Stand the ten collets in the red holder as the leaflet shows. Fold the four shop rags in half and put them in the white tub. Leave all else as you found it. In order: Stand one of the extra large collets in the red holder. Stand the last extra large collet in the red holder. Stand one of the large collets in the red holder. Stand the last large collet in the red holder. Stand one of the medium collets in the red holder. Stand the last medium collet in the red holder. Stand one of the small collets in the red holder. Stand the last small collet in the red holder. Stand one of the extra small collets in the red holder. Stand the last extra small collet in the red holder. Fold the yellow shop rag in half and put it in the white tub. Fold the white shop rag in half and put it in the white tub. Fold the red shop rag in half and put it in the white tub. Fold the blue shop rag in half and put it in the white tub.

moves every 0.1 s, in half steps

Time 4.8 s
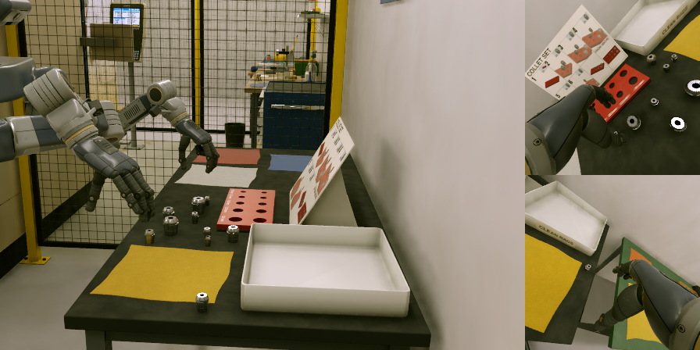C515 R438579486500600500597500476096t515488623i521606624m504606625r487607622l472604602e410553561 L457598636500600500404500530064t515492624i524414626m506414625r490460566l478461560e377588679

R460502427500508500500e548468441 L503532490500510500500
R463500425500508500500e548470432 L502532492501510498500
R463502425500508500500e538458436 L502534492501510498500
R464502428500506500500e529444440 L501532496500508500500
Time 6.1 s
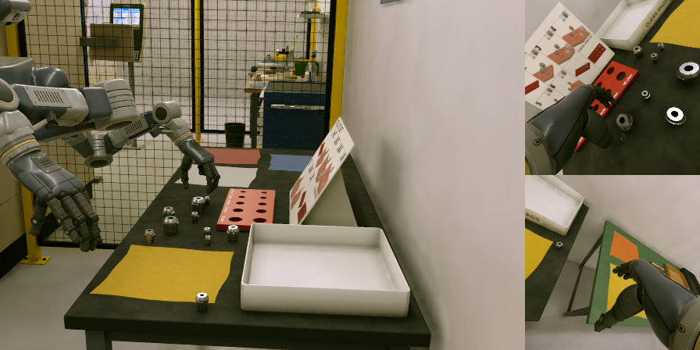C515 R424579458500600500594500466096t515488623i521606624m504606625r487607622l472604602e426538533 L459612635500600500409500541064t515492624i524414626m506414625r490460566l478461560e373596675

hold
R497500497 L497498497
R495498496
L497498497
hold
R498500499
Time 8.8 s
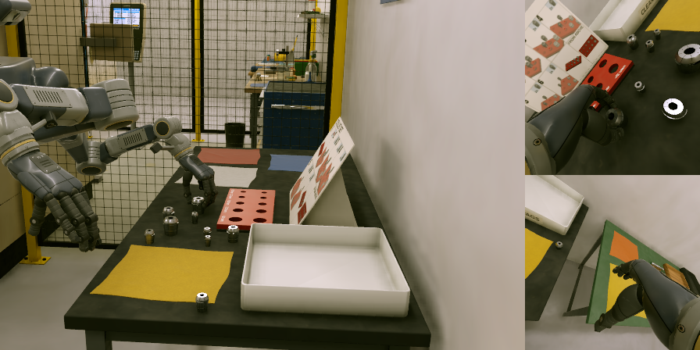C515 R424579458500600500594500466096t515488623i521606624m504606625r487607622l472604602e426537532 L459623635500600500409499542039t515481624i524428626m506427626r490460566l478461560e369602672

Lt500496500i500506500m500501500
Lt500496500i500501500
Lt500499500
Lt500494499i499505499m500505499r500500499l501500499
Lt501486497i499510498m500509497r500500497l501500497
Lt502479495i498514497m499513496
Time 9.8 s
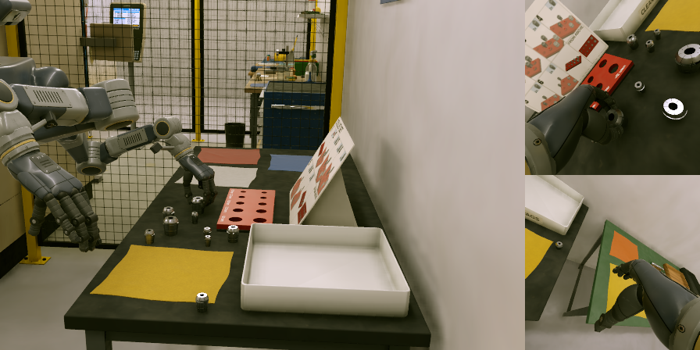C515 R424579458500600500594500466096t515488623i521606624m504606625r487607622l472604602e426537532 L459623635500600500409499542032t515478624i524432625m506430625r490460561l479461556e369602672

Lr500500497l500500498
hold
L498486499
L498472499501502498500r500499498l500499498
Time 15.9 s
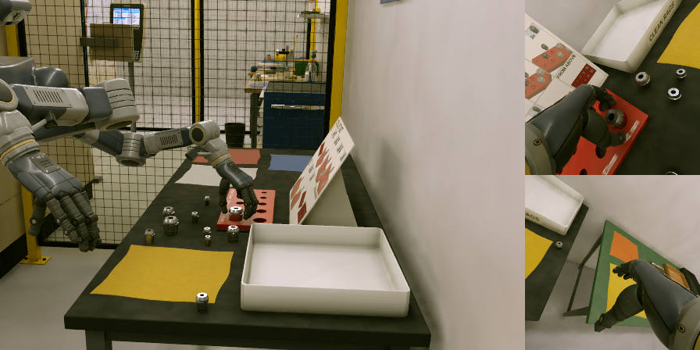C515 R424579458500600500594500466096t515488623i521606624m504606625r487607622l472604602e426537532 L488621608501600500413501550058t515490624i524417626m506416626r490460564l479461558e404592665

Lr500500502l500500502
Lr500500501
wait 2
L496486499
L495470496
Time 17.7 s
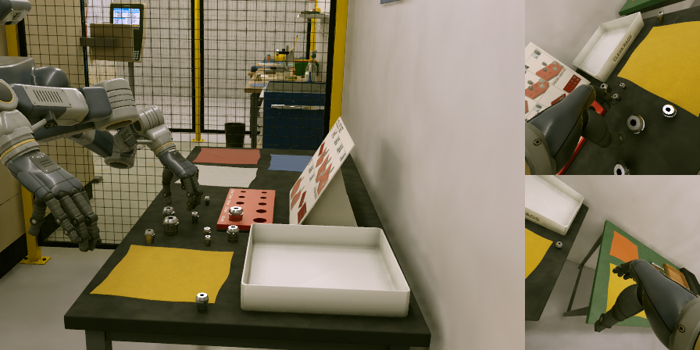C515 R424579458500600500594500466096t515488623i521606624m504606625r487607622l472604602e426537532 L449611594501600500413501550058t515490624i523417626m506416626r490460566l479461559e393596669

L466522487
L485524494
L494516498
hold
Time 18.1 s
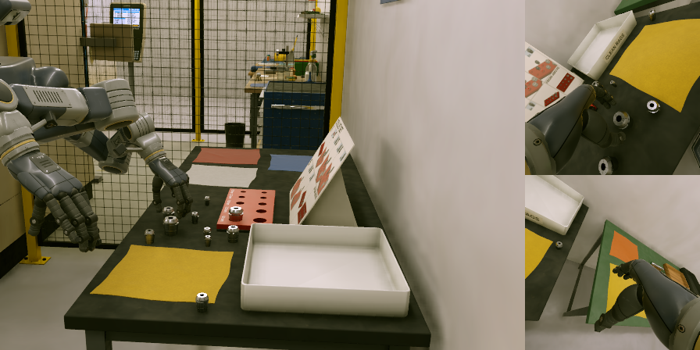C515 R424579458500600500594500466096t515488623i521606624m504606625r487607622l472604602e426537532 L445616592500600500413500550058t515490624i523417626m506416626r490460566l479461559e390599668

hold
hold
L501512498
L501528498
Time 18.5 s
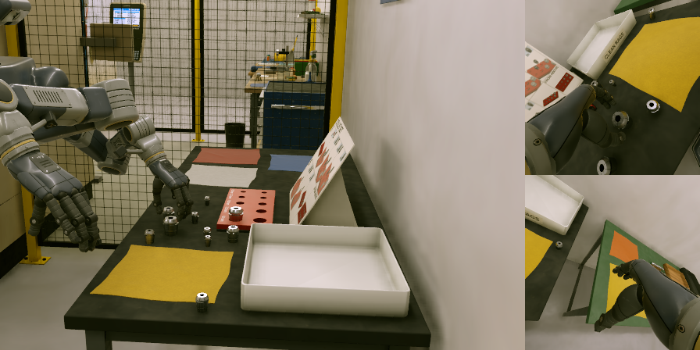C515 R424579458500600500594500466096t515488623i521606624m504606625r487607622l472604602e426537532 L445618592500600500413500550058t515490624i523417626m506416626r490460566l479461559e389600668

L498534499
L498530499
L498518499
hold
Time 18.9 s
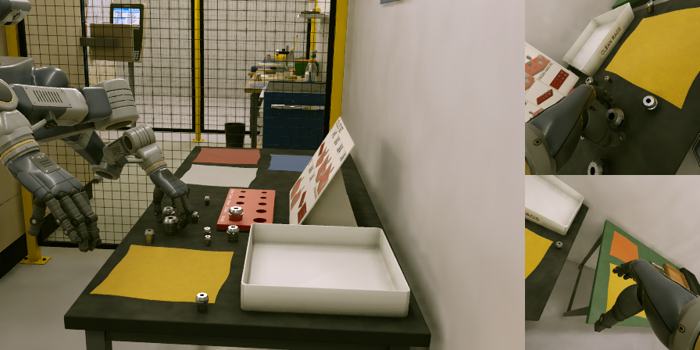C515 R424579458500600500594500466096t515488623i521606624m504606625r487607622l472604602e426537532 L445623592500600500413500550058t515490624i523417626m506416626r490460566l479461559e385603667

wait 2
Lt500495500i500504500m500506500
hold
Li500504500m500506500
Lt500496500i500505500m500506500
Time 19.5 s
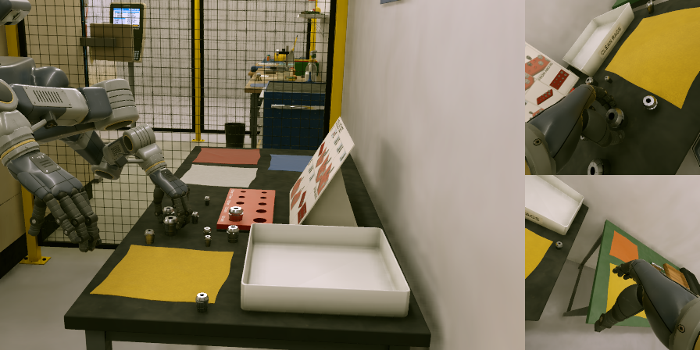C515 R424579458500600500594500466096t515488623i521606624m504606625r487607622l472604602e426537532 L445623592500600500413500550049t515485625i523421626m506422626r490460566l479461559e385603667

Lt500496500i500505500m500506500
Lt500496500i500506500m500506500
Lt500496500i500506500m500506500
Lt500496500i500506500m500502500
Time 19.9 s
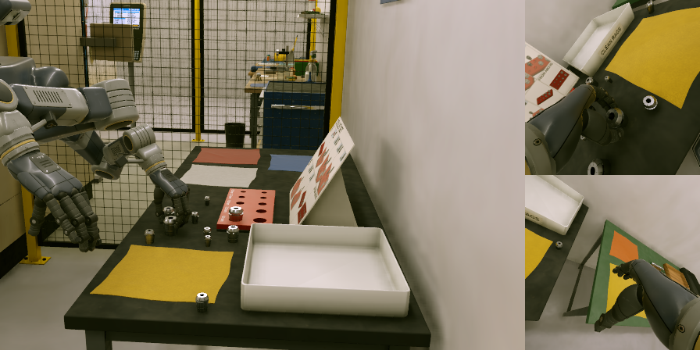C515 R424579458500600500594500466096t515488623i521606624m504606625r487607622l472604602e426537532 L445623592500600500413500550039t515481625i523427626m506428626r490460566l479461559e385603667

Lt500496500i500507500m500501499
Li500503499m500504498
Lt501489498i499507498m500508497r500500498l500499498
Lt501484496i499508497m500510497r500500497l501500497
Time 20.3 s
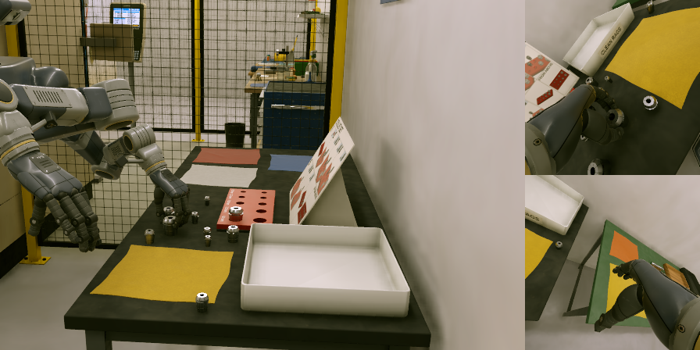C515 R424579458500600500594500466096t515488623i521606624m504606625r487607622l472604602e426537532 L445623592500600500413500550035t515480625i524430626m506430625r490460565l478461559e385603667

Li499508498m500508498l501499497
Li499509498m500509498r500500497l501499497
Lt501485497r500500497
Ll500500498
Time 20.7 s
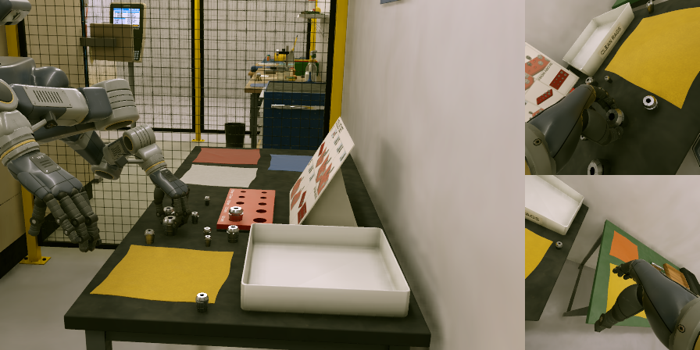C515 R424579458500600500594500466096t515488623i521606624m504606625r487607622l472604602e426537532 L445623592500600500413500550034t515479624i524430625m506431626r490460561l479460555e385603667

Lr500500497l500500498
L498490499
L498474499t502484497r500499497l500499498
L498454499
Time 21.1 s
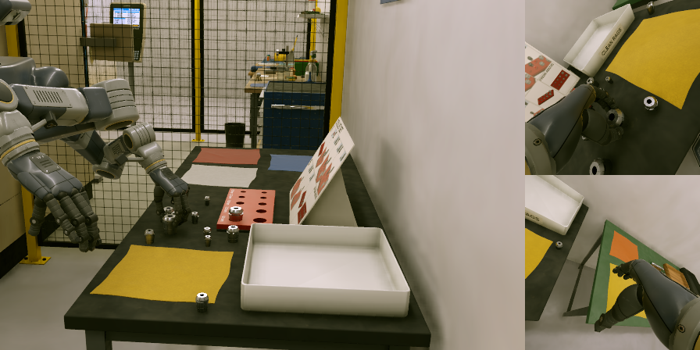C515 R424579458500600500594500466096t515488623i521606624m504606625r487607622l472604602e426537532 L445621592500600500413500550034t515479624i524431625m506431626r490460558l479460553e386603667

L498434499t502483496l500499498e545462508
L506430502t502480495i499509498m500509497r499499499e552454508
L522436504t502478495i499511498m500510497e550456506
L539454509t502477494m500511496r499499499e539464500
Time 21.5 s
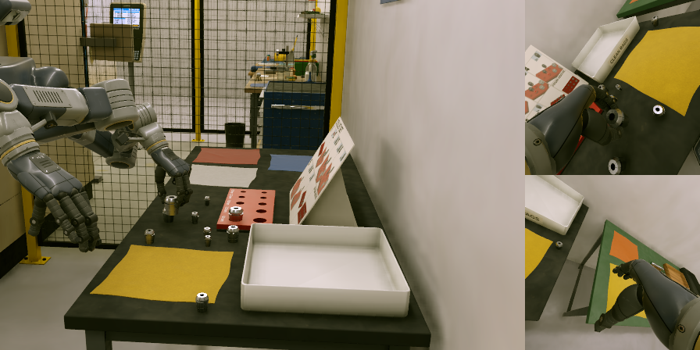C515 R424579458500600500594500466096t515488623i521606624m504606625r487607622l472604602e426538532 L447607593500600500413500550033t515479624i524431625m506431626r490458557l478459551e396594669

L556476514i498511497r500499499
L566492518r500498499
L569498519
L569498519500500500500
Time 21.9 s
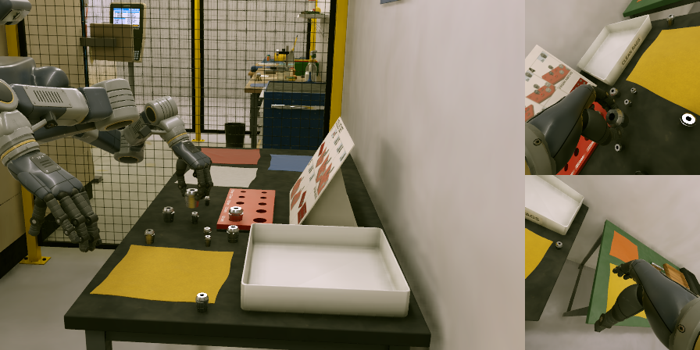C515 R424579458500600500594500466096t515488623i521606624m504606625r487607622l472604602e426537532 L461605596500600500413500550033t515479624i524431625m507431626r490457556l478458551e401590668

L568496517
L568496517e527480491
L568498517e525480492
L567498519501500498500e526482489
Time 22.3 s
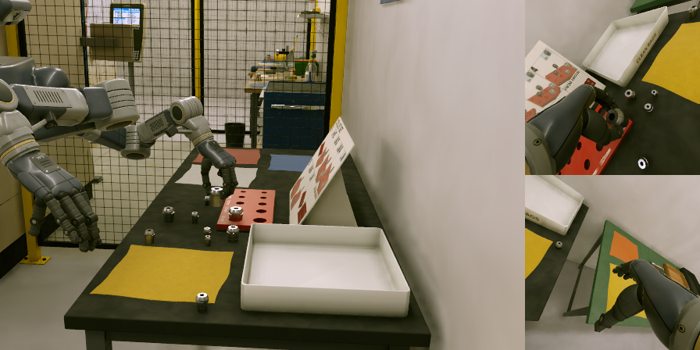C515 R424579458500600500594500466096t515488623i521606624m504606625r487607622l472604602e426537532 L477605600499600500413499550033t515479624i524431625m507431626r490457556l478458551e407586666

L567496519e529482485
L568496517e532482482
L568496517e533482478
L568500517e531482477
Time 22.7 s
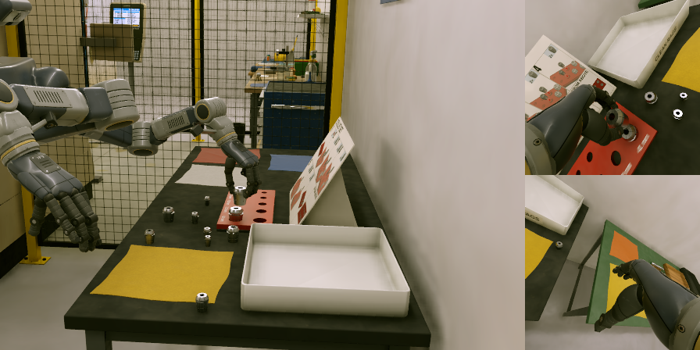C515 R424579458500600500594500466096t515488623i521606624m504606625r487607622l472604602e426537532 L493605605499600500413499550033t515479624i524431625m507431626r490457556l478458551e414582662

L566506516e530484475
L550520514e520494479
L525538507e506510487
L508546502
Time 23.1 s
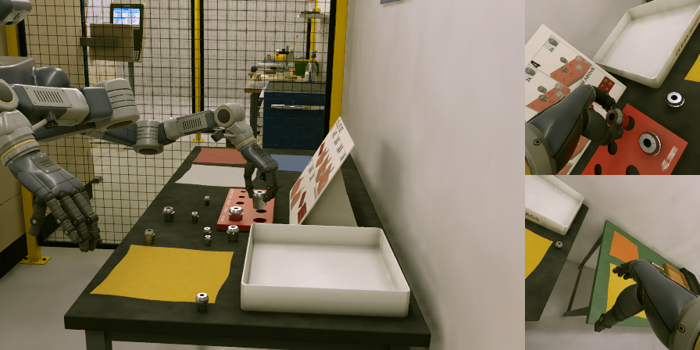C515 R424579458500600500594500466096t515488623i521606624m504606625r487607622l472604602e426537532 L504610607499600500413499550033t515479624i524431625m507431626r490457556l478458551e418581658

L500538500
L496522499
L496506499
hold
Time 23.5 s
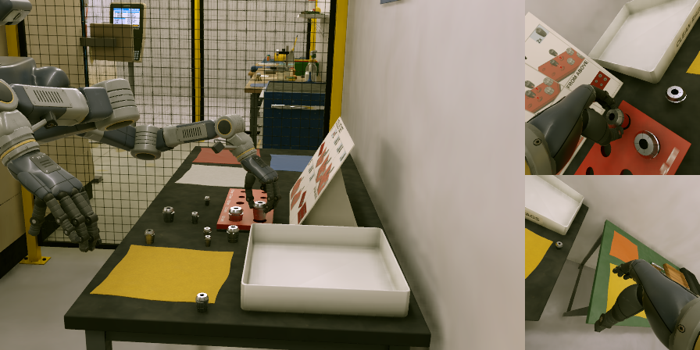C515 R424579458500600500594500466096t515488623i521606624m504606625r487607622l472604602e426537532 L505616608499600500413500550033t515479624i524431625m507431626r490457556l478458551e416585657

hold
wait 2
L498498499
L498502501
L496504501
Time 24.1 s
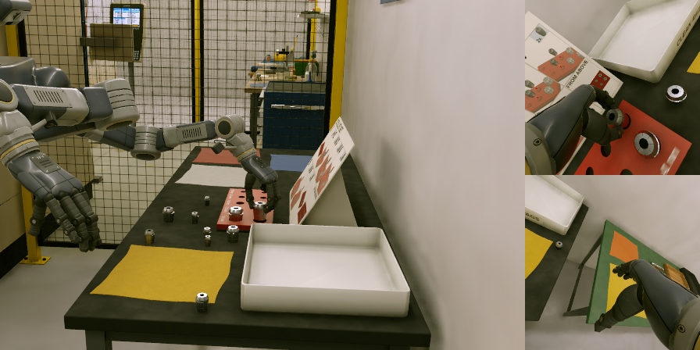C515 R424579458500600500594500466096t515488623i521606624m504606625r487607622l472604602e426537532 L505617608500600500413500550033t515479624i524431625m507431626r490457556l478458551e416585657

L496506501
L498506499
L498508499
L498508499
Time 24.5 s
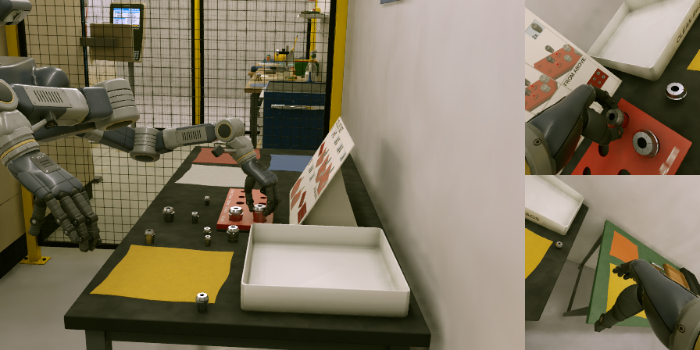C515 R424579458500600500594500466096t515488623i521606624m504606625r487607622l472604602e426537532 L504619608499600500413500550033t515479624i524431625m507431626r490457556l478458551e416586657

L498506499
L496504499
L497506497
hold
